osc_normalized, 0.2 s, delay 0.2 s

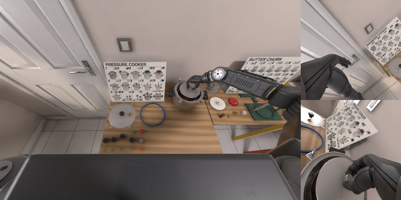R 545 -271 167, 0 0 -100, 64 77 0, 14, tips 13 26 104, 20 52 105, 5 53 105, -9 36 47, -18 35 43. L 304 442 544, 0 0 -100, -100 0 0, 81, tips 13 11 103, 20 -89 104, 5 -90 105, -9 -33 56, -18 -32 50. Base. Head 0 58. Camera 121 0 695, 53 0 -85, 0 -100 0

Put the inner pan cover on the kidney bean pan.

[-0.004, -0.001, -0.080, 0.000, 0.000, 0.000, 1.00, 0.000, 0.000, 0.000, 0.000, 0.000, 0.000, 0.000, 0.000, 0.000, 0.000, 0.000, 0.000, 0.000, 0.000, 0.000, 0.000, 0.000, 0.000, 0.000, 0.000, 0.000, -1.00, 0.000, 0.000, 0.000, 0.000, 0.000, 0.000, 0.000, 0.000, 0.000, 0.000, 0.000, 0.000, 0.000, 0.000, 0.000, 0.000, 0.000, 0.000, 0.000, 0.000]
